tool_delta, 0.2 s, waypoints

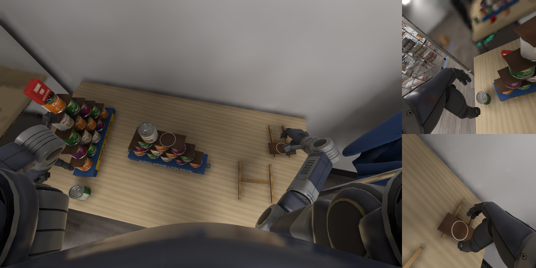R 388 749 325, 0 100 0, 0 0 100, 68, tips 15 5 125, 24 88 126, 6 89 126, -10 40 66, -21 39 59. L -477 584 161, 0 100 0, 98 0 17, 68, tips 15 -5 125, 24 -88 125, 6 -88 125, -10 -40 66, -21 -39 59. Base. Head 0 63. Camera 812, 0 89 45, 100 0 0

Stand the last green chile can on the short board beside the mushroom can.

R500500500500500500499t500500500i500500500m500500500r500500500l500500500 L491493516500499481501t500500500i500500500m500500500r500500500l500500501 B500500500
